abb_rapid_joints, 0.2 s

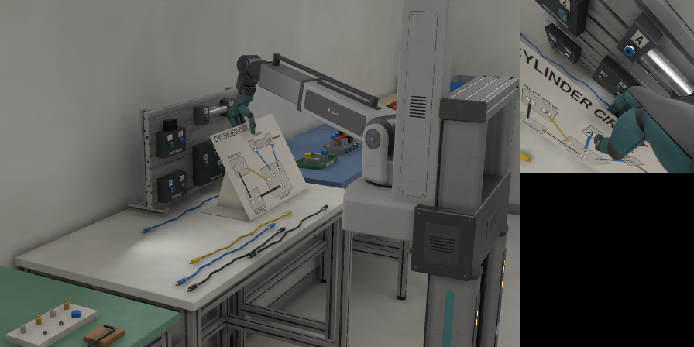R joints 24 100 188 3 -92 -22, 653 -258 236, -47 1 -88, 88 -3 -47, 29, tips 15 23 122, 21 67 123, 4 66 123, -12 66 120, -28 69 108. Torso joints 697. Base. Camera -567 1998 809, 44 -86 -27, -89 -46 0
MoveAbsJ [24.4,100.2,188.0,3.5,-91.7,-22.5], vmax, fine, tool0;
g_MoveTo 28.6;
Set_thumb [15.3,23.2,121.9];
Set_index [21.0,67.5,123.3];
Set_middle [4.2,66.3,123.0];
Set_ring [-12.4,65.5,119.8];
Set_little [-27.8,69.0,107.8];
Set_torso [696.9];
Set_base [0.0,0.0,0.0];

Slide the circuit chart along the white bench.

g_MoveTo 19.5;
Set_thumb [15.3,28.2,121.9];
Set_index [21.0,60.5,122.3];
Set_middle [4.2,61.3,123.0];
Set_ring [-12.4,59.5,119.8];
Set_little [-27.8,64.0,107.8];
Set_base [0.1,-0.2,0.0];
